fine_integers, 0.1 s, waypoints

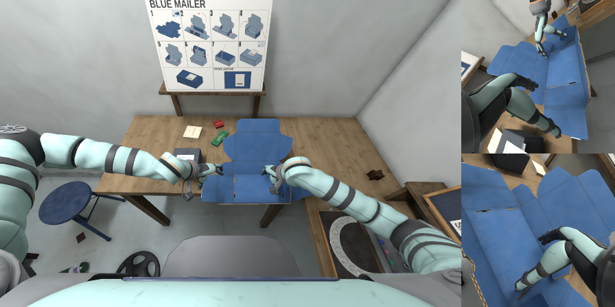R 378 -156 64, -14 -5 -99, 92 36 -15, 81, tips 13 -11 103, 18 89 104, 3 89 105. L 363 74 112, 2 -3 -100, -62 79 -4, 81, tips 12 11 103, 18 -88 105, 4 -90 105. Base. Head 0 52. Camera 82 2 661, 59 0 -81, 0 -100 0
37787,-15593,6397,-17165,-25255,1866,8060,1289,-1115,10305,1792,8901,10426,342,8900,10529,36310,7447,11241,-10200,29573,-618,8060,1243,1076,10314,1782,-8793,10465,362,-8964,10545,0,0,0,8,9064

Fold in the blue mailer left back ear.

37903,-15193,3579,-17440,-25092,1812,8060,1284,-1067,10340,1757,8939,10428,341,8927,10524,36257,8170,11194,-10213,29575,-586,8060,1250,1068,10326,1715,-8898,10468,360,-8954,10539,-1,6,3,-35,9065
